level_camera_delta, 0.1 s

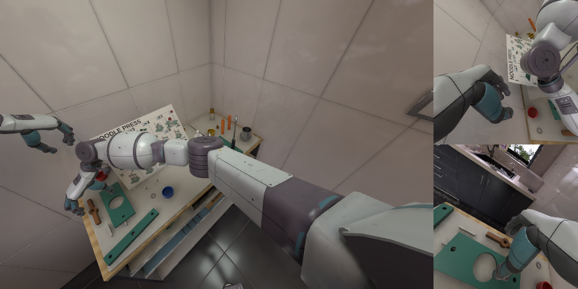R -531 636 272, 3 100 -4, -71 -1 -70, 104, tips 21 -4 153, 33 120 155, 9 120 154. L -610 406 394, -19 98 9, -43 0 -90, 31, tips 22 -32 153, 34 -83 154, 9 -84 155. Base. Head -15 46. Camera 1540, 0 72 70, 100 0 0

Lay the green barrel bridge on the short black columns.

R522511509500500500499t500500500i500500500m500500500 L500500500500500500501t500500500i500500501 B500500500
